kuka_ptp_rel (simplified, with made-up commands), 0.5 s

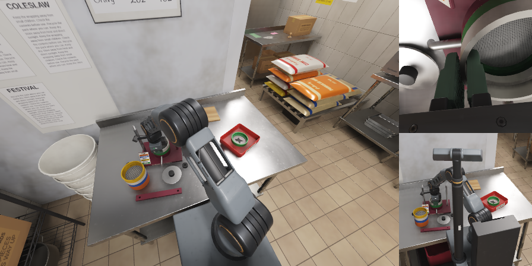R joints -24 43 92 0 45 -57, 520 206 88, 0 0 -100, 99 -16 0, 8. Torso joints 581. Base. Head -18 48. Camera 14 142 747, 63 -21 -75, -31 -95 0

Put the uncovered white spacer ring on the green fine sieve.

PTP_REL {A1 -0.10, A2 -0.04, A3 0.11, A4 -0.13, A5 -0.15, A6 0.68}
GRIP(25.9)
